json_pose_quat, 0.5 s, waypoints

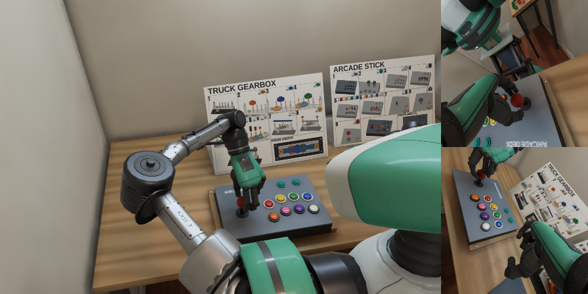R 420 -147 125, 0 1 -100, 76 65 1, 29, tips 16 17 107, 16 77 107, 6 44 75, -10 40 66, -21 39 60. L 435 150 101, 0 1 -100, 96 27 0, 40, tips 15 -20 124, 23 -76 126, 6 -74 125, -10 -41 59, -22 -40 53. Base. Camera -159 308 789, 77 -13 -63, -18 -98 -2
{"right": {"position": [0.420, -0.147, 0.125], "rotation": [0.000, 0.419, 0.908, 0.004], "gripper": 0.029, "thumb": [0.016, 0.017, 0.107], "index": [0.016, 0.077, 0.107], "middle": [0.006, 0.044, 0.075], "ring": [-0.010, 0.040, 0.066], "little": [-0.021, 0.039, 0.060]}, "left": {"position": [0.435, 0.150, 0.101], "rotation": [0.004, -0.605, -0.796, -0.003], "gripper": 0.040, "thumb": [0.015, -0.020, 0.124], "index": [0.023, -0.076, 0.126], "middle": [0.006, -0.074, 0.125], "ring": [-0.010, -0.041, 0.059], "little": [-0.022, -0.040, 0.053]}, "base": [0.000, 0.000, 0.000]}

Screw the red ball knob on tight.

{"right": {"position": [0.420, -0.147, 0.126], "thumb": [0.015, 0.017, 0.107]}, "left": {"position": [0.435, 0.154, 0.101], "rotation": [0.002, -0.126, -0.992, -0.004], "thumb": [0.015, -0.019, 0.124], "index": [0.024, -0.075, 0.126], "middle": [0.006, -0.075, 0.125], "ring": [-0.010, -0.040, 0.064], "little": [-0.022, -0.040, 0.057]}}
